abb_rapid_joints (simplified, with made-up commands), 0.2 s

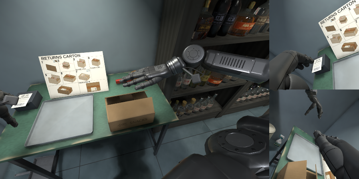R joints 51 97 -49 123 136 -45 -53, 347 -272 1064, 16 30 -94, 44 83 34, 28, tips 56 104 74, 27 140 101, 4 153 102, -18 142 101, -39 120 89. L joints 53 40 -38 118 27 -88 46, 536 198 1048, 31 -1 -95, -95 0 -31, 96, tips 15 12 123, 21 -106 124, 4 -107 125, -12 -107 122, -27 -103 103. Torso joints 312. Base. Head -32 42. Camera 72 -42 1408, 61 -40 -69, -54 -84 2
T_ROB_R: MoveAbsJ [50.9,96.9,-48.5,123.4,135.9,-44.7,-52.6], v10, fine, tool0;
T_ROB_R: g_MoveTo 28.1;
T_ROB_R: Set_thumb [55.7,103.6,74.3];
T_ROB_R: Set_index [26.6,140.4,100.9];
T_ROB_R: Set_middle [4.2,152.9,102.1];
T_ROB_R: Set_ring [-17.5,141.9,101.3];
T_ROB_R: Set_little [-39.2,119.6,89.3];
T_ROB_L: MoveAbsJ [52.7,39.6,-38.4,117.7,27.4,-87.7,46.3], v10, fine, tool0;
T_ROB_L: g_MoveTo 96.0;
T_ROB_L: Set_thumb [15.4,12.3,123.0];
T_ROB_L: Set_index [21.1,-105.6,124.2];
T_ROB_L: Set_middle [4.2,-106.6,125.3];
T_ROB_L: Set_ring [-12.5,-107.0,121.8];
T_ROB_L: Set_little [-27.4,-103.5,102.7];
Set_torso [312.0];
Set_base [0.0,0.0,0.0];
Set_head [-32.4,42.1];

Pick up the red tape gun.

T_ROB_R: MoveAbsJ [50.9,96.9,-48.6,123.2,136.0,-44.8,-52.8], v200, fine, tool0;
T_ROB_R: g_MoveTo 28.2;
T_ROB_R: Set_thumb [55.8,103.6,74.2];
T_ROB_R: Set_index [27.1,143.1,97.2];
T_ROB_R: Set_middle [4.2,153.1,102.0];
T_ROB_R: Set_ring [-18.1,144.8,97.4];
T_ROB_R: Set_little [-39.6,121.5,86.7];
T_ROB_L: MoveAbsJ [52.8,39.5,-38.5,117.6,27.3,-87.8,46.3], v300, fine, tool0;
T_ROB_L: Set_thumb [15.5,12.1,123.3];
T_ROB_L: Set_index [21.2,-105.6,124.3];
T_ROB_L: Set_middle [4.2,-106.4,125.3];
T_ROB_L: Set_ring [-12.4,-106.8,121.9];
T_ROB_L: Set_little [-27.7,-104.9,101.8];
Set_base [9.9,-13.8,-3.2];
